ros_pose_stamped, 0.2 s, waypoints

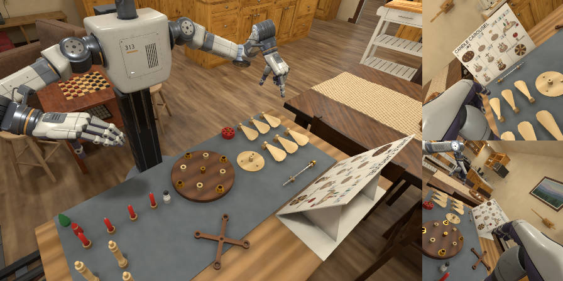R 516 -307 330, 19 36 -91, 43 81 41, 96, tips 15 -12 123, 21 106 124, 4 106 125, -13 107 122, -28 104 102. L 502 373 253, 0 0 -100, -100 0 0, 71, tips 15 12 123, 15 -105 124, 6 -43 75, -10 -40 67, -21 -39 61. Base. Camera 1019 -356 746, -57 46 -68, 61 79 2
right_pose: {position: {x: 0.5156, y: -0.3069, z: 0.3304}, orientation: {x: 0.237, y: 0.949, z: 0.200, w: 0.052}}
right_gripper: {position: 0.0960}
right_thumb: {thumb_x: 0.0150, thumb_y: -0.0121, thumb_z: 0.1231}
right_index: {index_x: 0.0211, index_y: 0.1057, index_z: 0.1242}
right_middle: {middle_x: 0.0040, middle_y: 0.1063, middle_z: 0.1253}
right_ring: {ring_x: -0.0125, ring_y: 0.1067, ring_z: 0.1216}
right_little: {little_x: -0.0281, little_y: 0.1044, little_z: 0.1022}
left_pose: {position: {x: 0.5016, y: 0.3732, z: 0.2526}, orientation: {x: -0.707, y: 0.707, z: 0.000, w: 0.000}}
left_gripper: {position: 0.0713}
left_thumb: {thumb_x: 0.0151, thumb_y: 0.0121, thumb_z: 0.1230}
left_index: {index_x: 0.0151, index_y: -0.1049, index_z: 0.1238}
left_middle: {middle_x: 0.0060, middle_y: -0.0434, middle_z: 0.0748}
left_ring: {ring_x: -0.0096, ring_y: -0.0401, ring_z: 0.0667}
left_little: {little_x: -0.0211, little_y: -0.0386, little_z: 0.0608}
base: {forward: 0.0000, left: 0.0000, turn_left: 0.000}

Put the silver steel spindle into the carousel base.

right_pose: {position: {x: 0.5163, y: -0.3062, z: 0.3135}, orientation: {x: 0.237, y: 0.949, z: 0.202, w: 0.050}}
right_thumb: {thumb_x: 0.0149, thumb_y: -0.0120, thumb_z: 0.1231}
right_ring: {ring_x: -0.0126, ring_y: 0.1067, ring_z: 0.1216}
left_pose: {position: {x: 0.5214, y: 0.3704, z: 0.2381}, orientation: {x: -0.707, y: 0.707, z: 0.000, w: 0.000}}
left_gripper: {position: 0.0511}
left_thumb: {thumb_x: 0.0152, thumb_y: -0.0005, thumb_z: 0.1243}
left_index: {index_x: 0.0151, index_y: -0.0877, index_z: 0.1211}
left_middle: {middle_x: 0.0061, middle_y: -0.0438, middle_z: 0.0747}
left_ring: {ring_x: -0.0095, ring_y: -0.0400, ring_z: 0.0666}
left_little: {little_x: -0.0210, little_y: -0.0385, little_z: 0.0595}
